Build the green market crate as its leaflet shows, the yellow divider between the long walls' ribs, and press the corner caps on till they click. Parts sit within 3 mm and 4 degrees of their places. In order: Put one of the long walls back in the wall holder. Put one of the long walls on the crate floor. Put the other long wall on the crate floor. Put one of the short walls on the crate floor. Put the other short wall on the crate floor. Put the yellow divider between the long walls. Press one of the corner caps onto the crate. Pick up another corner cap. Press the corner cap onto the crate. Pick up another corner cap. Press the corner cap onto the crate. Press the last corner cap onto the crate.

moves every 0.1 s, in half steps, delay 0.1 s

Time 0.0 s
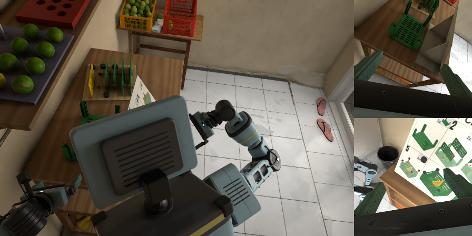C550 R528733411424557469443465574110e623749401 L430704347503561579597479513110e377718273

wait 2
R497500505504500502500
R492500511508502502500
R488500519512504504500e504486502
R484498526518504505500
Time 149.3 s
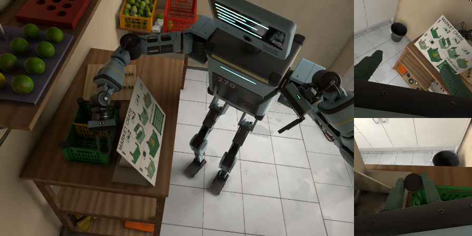C550 R450756408517559421402501480033e466703521 L599677401426561471450479584110e686694383

R501496502
R501492502
R500490500
hold
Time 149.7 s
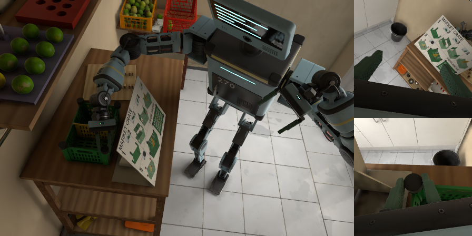C550 R450756408517560422402501480033e466702521 L599677401426561471450479584110e686694383

hold
hold
R502500499
R502504499500500500513
hold
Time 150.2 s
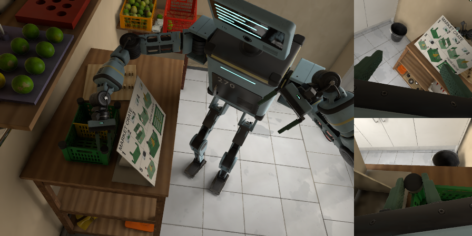C550 R450756408517560422402501480035e466702521 L599677401426561471450479584110e686694383

hold
hold
R500502503
hold
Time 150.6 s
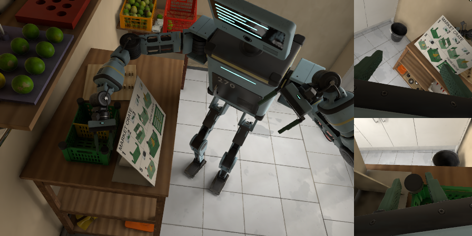C550 R450756408517560422402501480046e466702521 L599677401426561471450479584110e686694383

hold
hold
R499478506e498480507
R498450510
R497420513
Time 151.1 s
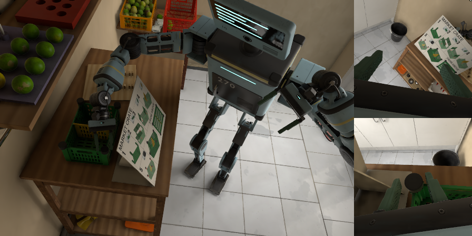C550 R450754408517560422402501480046e466700522 L599677401426561471450479584110e686694383

R499410511500500500524
R499400506
R503398503
R509398508
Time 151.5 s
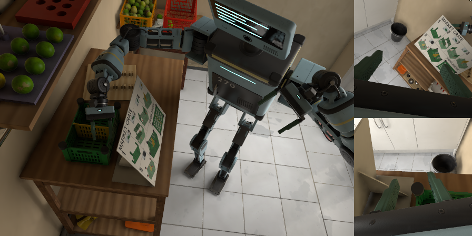C550 R449735411516560421402501480061e465692526 L599677401426561471450479584110e686694383

R521406519e503454526
R537422537
R554440554
R564468567
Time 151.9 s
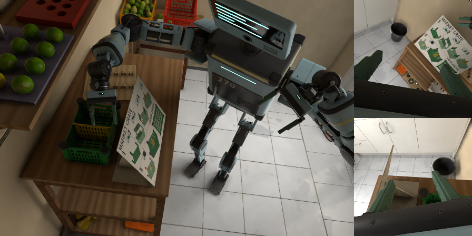C550 R454715415516560422402500480070e466682532 L599677401426561471450479584110e686694384

R567490567
R561524559
R549552548
R531562529
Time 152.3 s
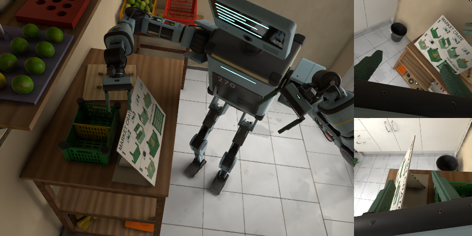C550 R467713429516560421402500480070e467683549 L599677401426561471450479584110e686694384

R512552511
R504532502
hold
hold
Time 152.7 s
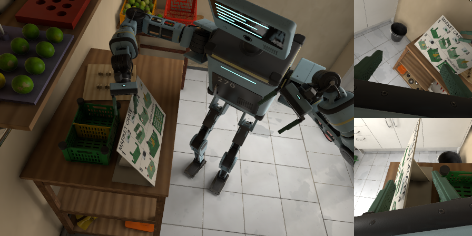C550 R471723433516560422402500480070e468687553 L599677401426561471450479584110e686694384

hold
R499480506
R500460516
R504444530
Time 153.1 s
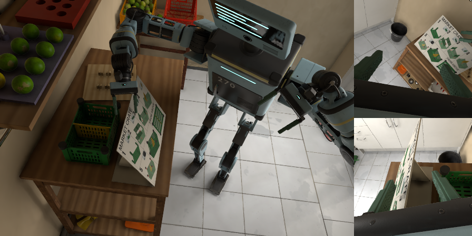C550 R471719434516560422402500480070e469687554 L599677401426561471450479584110e686694384

R507440543
R511448561
R515462576
R514474584500500497500
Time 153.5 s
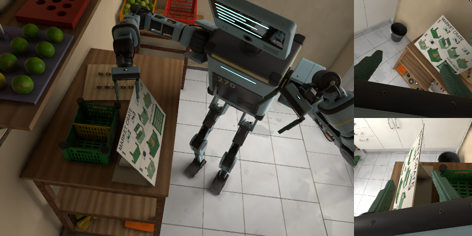C550 R473709445516560422402500480070e471688562 L599677401426561471450479584110e686694384

R515480583
R513486567
R509490547e523524535
R506494523e511516517
